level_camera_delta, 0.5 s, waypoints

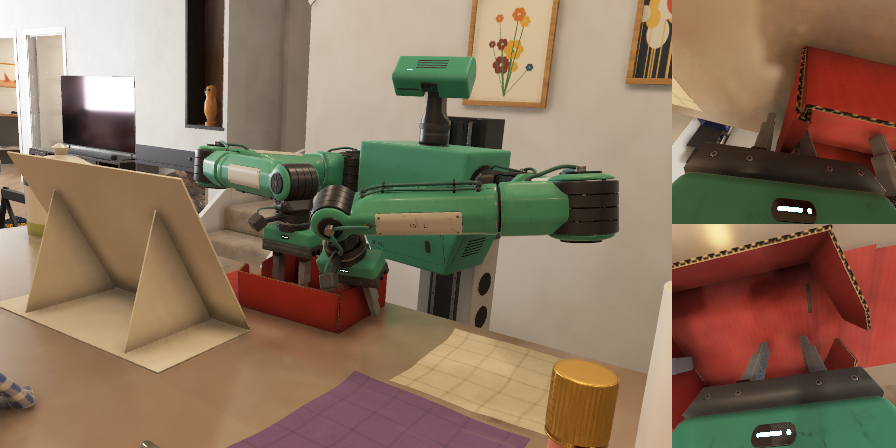R -69 345 1044, 0 100 0, -85 0 52, 46. L 72 342 955, 31 87 38, -85 8 52, 26. Base. Camera 1286, 1 20 98, 100 -6 0

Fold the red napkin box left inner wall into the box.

R500501499500500500500 L507511500499501482505 B500500500
